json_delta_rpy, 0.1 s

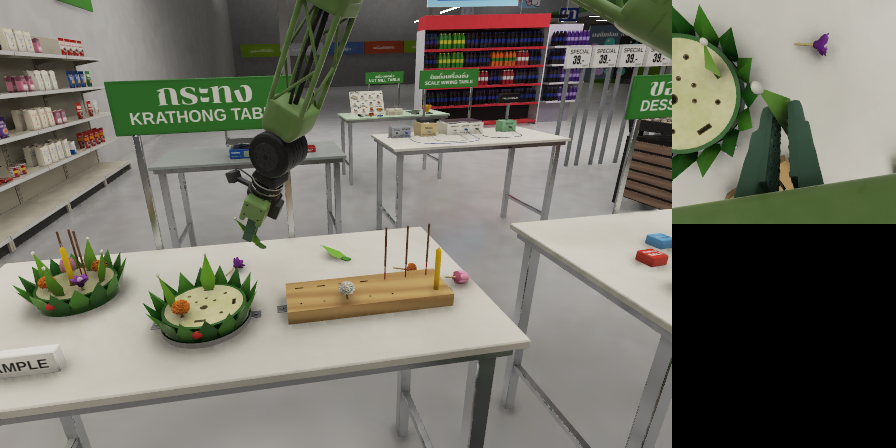R 1016 87 137, 48 5 -87, 45 -87 20, 10. Base. Camera 327 597 490, 60 -71 -36, -77 -63 -3

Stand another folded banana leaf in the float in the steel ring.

{"arm": {"position": {"x": -2.7, "y": 4.8, "z": 1.4}, "rotation": {"roll": 2.2, "pitch": -1.4, "yaw": -3.1}}}
